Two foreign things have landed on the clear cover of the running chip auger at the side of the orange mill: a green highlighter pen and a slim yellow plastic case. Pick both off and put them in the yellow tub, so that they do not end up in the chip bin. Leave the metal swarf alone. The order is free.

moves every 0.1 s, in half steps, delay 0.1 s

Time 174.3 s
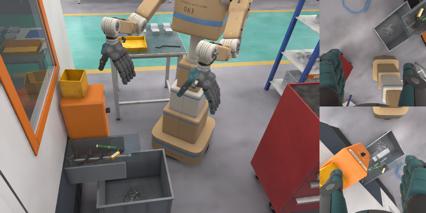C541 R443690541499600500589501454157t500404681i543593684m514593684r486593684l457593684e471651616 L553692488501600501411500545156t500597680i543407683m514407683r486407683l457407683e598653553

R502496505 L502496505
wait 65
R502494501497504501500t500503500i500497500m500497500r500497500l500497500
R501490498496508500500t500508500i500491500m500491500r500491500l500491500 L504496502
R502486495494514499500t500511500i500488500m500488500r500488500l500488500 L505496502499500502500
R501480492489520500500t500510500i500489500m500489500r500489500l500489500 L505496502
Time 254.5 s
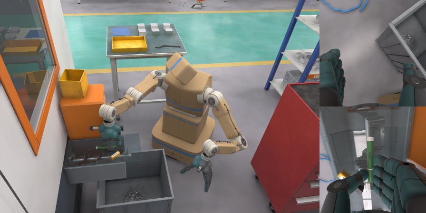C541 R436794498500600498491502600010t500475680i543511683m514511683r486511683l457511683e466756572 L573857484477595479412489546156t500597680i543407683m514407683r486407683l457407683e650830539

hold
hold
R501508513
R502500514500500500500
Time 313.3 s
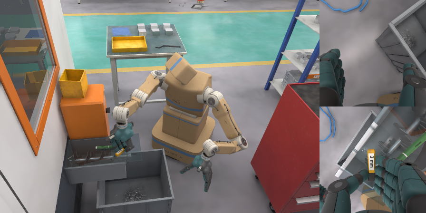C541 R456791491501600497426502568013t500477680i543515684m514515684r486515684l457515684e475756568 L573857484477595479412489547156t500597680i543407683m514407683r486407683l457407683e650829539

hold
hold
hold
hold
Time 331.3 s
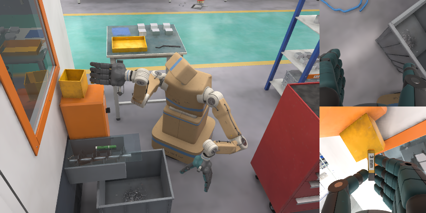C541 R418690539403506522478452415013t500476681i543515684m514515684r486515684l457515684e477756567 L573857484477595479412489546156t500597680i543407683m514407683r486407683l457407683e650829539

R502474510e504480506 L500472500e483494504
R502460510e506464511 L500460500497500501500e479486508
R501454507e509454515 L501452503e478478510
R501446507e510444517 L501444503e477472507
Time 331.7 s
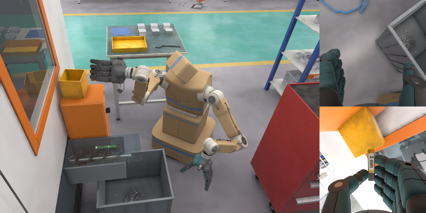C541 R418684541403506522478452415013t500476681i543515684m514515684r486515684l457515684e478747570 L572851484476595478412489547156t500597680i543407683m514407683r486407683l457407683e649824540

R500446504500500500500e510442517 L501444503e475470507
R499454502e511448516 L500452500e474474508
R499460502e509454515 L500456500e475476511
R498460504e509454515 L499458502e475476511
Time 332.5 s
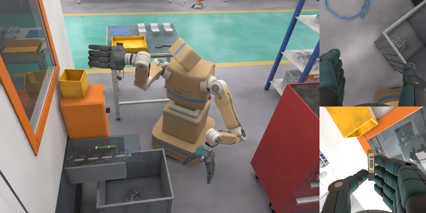C541 R419663541403506523477452415013t500476681i543515684m514515684r486515684l457515684e482723577 L573831484476595478412489547156t500597680i543407683m514407683r486407683l457407683e643808543

R498460504e509450515 L501458503e478470510
R498460504e511448514 L501456503e478468510
R498458504e512444516 L501454503e479466508
R497462503e511448514 L501460503e479468508
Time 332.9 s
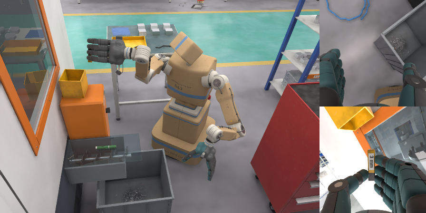C541 R418655541403506523477452415013t500476681i543515684m514515684r486515684l457515684e484712581 L573822484476595478412489547156t500597680i543407683m514407683r486407683l457407683e641800546

R499464502e511448514 L499462502e479470508
R499468502e511450514 L499464502e479470508
R499472502e510456511 L501470503501500498500e478472510
R497484503500498500500e506470507 L501480503e480480511
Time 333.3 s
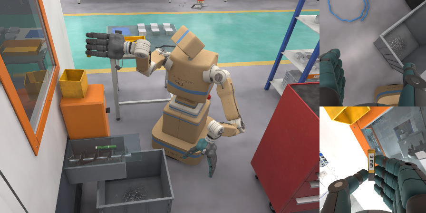C541 R418648540403506523477452415013t500476681i543515684m514515684r486515684l457515684e486704583 L573815484476595478412489547156t500597680i543407683m514407683r486407683l457407683e639794547

R497496501 L499492502
R497502501 L499498502
hold
R500492509500500500500
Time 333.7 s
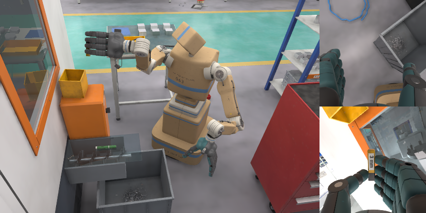C541 R417647539403506522478453415013t500476681i543515684m514515684r486515684l457515684e486701583 L573814484477595479412489547156t500597680i543407683m514407683r486407683l457407683e638792549

hold
hold
hold
hold
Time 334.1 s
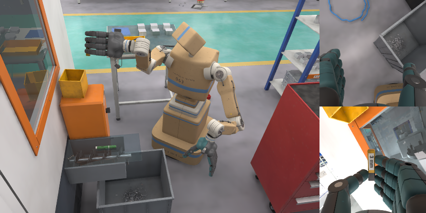C541 R418647539403506522478453415013t500476681i543515684m514515684r486515684l457515684e486701584 L573814484477595479412489547156t500597680i543407683m514407683r486407683l457407683e638792549

hold
hold
hold
hold
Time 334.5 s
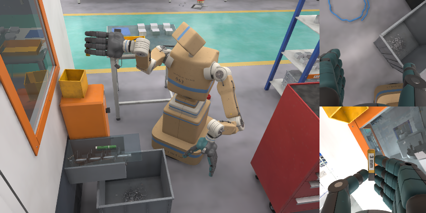C541 R417647539403506522478453415013t500476681i543515684m514515684r486515684l457515684e486701584 L573814484477595479412489547156t500597680i543407683m514407683r486407683l457407683e638792549

hold
hold
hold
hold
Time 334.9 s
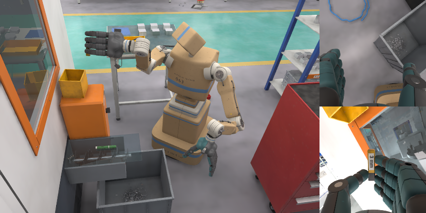C541 R418647539403506522478453415013t500476681i543515684m514515684r486515684l457515684e486701584 L573814484477595479412489547156t500597680i543407683m514407683r486407683l457407683e638792549

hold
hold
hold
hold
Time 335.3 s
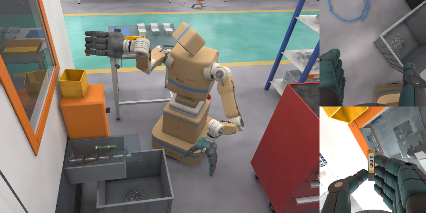C541 R418647539403506522478453415013t500476681i543515684m514515684r486515684l457515684e486701584 L573814484477595479412489547156t500597680i543407683m514407683r486407683l457407683e638792549

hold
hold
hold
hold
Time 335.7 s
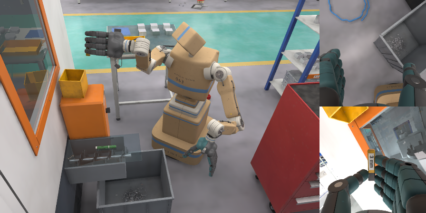C541 R418647539403506522478453415013t500476681i543515684m514515684r486515684l457515684e486701584 L573813484477595479412489547156t500597680i543407683m514407683r486407683l457407683e638792549

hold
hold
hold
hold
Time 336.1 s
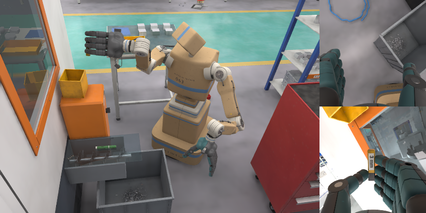C541 R418647539403506522478453415013t500476681i543515684m514515684r486515684l457515684e486701584 L573813484477595479412489547156t500597680i543407683m514407683r486407683l457407683e638792549

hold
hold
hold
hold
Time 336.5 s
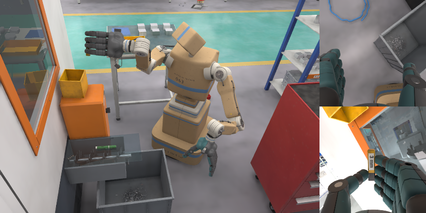C541 R418647539403506522478453415013t500476681i543515684m514515684r486515684l457515684e486701584 L573813484477595479412489547156t500597680i543407683m514407683r486407683l457407683e638792549

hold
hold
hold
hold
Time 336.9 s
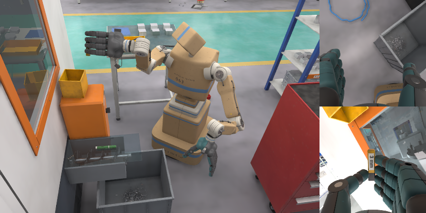C541 R418647539403506522478453415013t500476681i543515684m514515684r486515684l457515684e486701584 L573813484477595479412489547156t500597680i543407683m514407683r486407683l457407683e638792549

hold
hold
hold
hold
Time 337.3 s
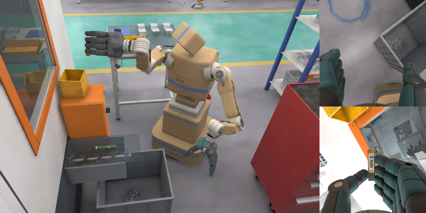C541 R418647539403506522478453415013t500476681i543515684m514515684r486515684l457515684e486701584 L573813484477595479412489547156t500597680i543407683m514407683r486407683l457407683e638792549

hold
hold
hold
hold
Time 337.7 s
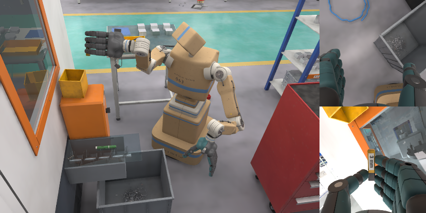C541 R418647539403506522478453415013t500476681i543515684m514515684r486515684l457515684e486701584 L573813484477595479412489547156t500597680i543407683m514407683r486407683l457407683e638792549

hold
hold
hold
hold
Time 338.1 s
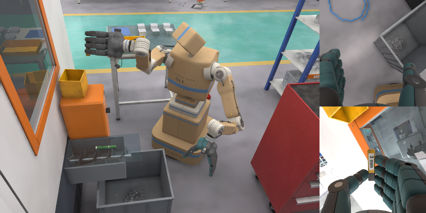C541 R418647539403506522478453415013t500476681i543515684m514515684r486515684l457515684e486701584 L573813484477595479412489547156t500597680i543407683m514407683r486407683l457407683e638792549

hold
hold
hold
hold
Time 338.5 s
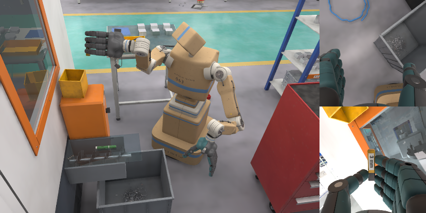C541 R418647539403506522478453415013t500476681i543515684m514515684r486515684l457515684e486701584 L573813484477595479412489547156t500597680i543407683m514407683r486407683l457407683e638792549

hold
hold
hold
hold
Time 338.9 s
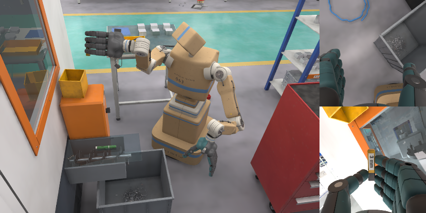C541 R418647539403506522478453415013t500476681i543515684m514515684r486515684l457515684e486701584 L573813484477595479412489547156t500597680i543407683m514407683r486407683l457407683e638792549

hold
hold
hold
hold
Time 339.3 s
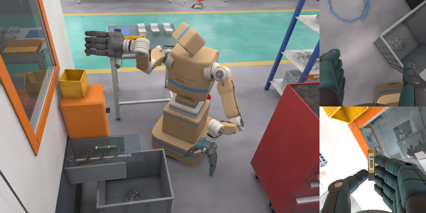C541 R418647539403506522478453415013t500476681i543515684m514515684r486515684l457515684e486701584 L573813484477595479412489547156t500597680i543407683m514407683r486407683l457407683e638792549

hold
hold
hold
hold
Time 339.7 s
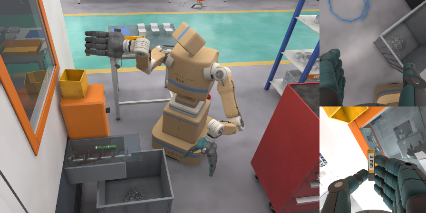C541 R418647539403506522478453415013t500476681i543515684m514515684r486515684l457515684e486701584 L573813484477595479412489547156t500597680i543407683m514407683r486407683l457407683e638792549

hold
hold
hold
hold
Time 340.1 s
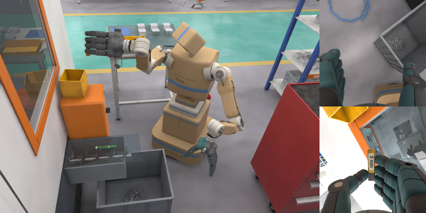C541 R418647539403506522478453415013t500476681i543515684m514515684r486515684l457515684e486701584 L573813484477595479412489547156t500597680i543407683m514407683r486407683l457407683e638792549

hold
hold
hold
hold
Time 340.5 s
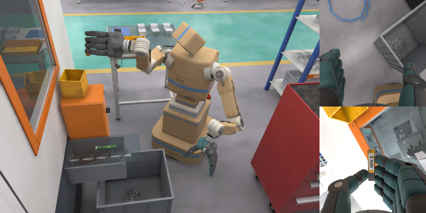C541 R418647539403506522478453415013t500476681i543515684m514515684r486515684l457515684e486701584 L573813484477595479412489547156t500597680i543407683m514407683r486407683l457407683e638792549

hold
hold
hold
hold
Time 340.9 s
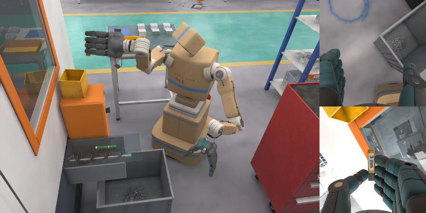C541 R418647539403506522478453415013t500476681i543515684m514515684r486515684l457515684e486701584 L573813484477595479412489547156t500597680i543407683m514407683r486407683l457407683e638792549

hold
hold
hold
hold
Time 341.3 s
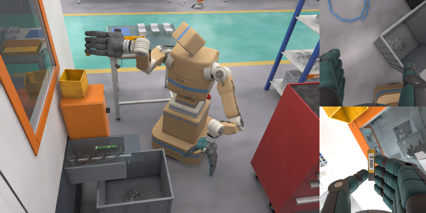C541 R418647539403506522478453415013t500476681i543515684m514515684r486515684l457515684e486701584 L573813484477595479412489547156t500597680i543407683m514407683r486407683l457407683e638792549

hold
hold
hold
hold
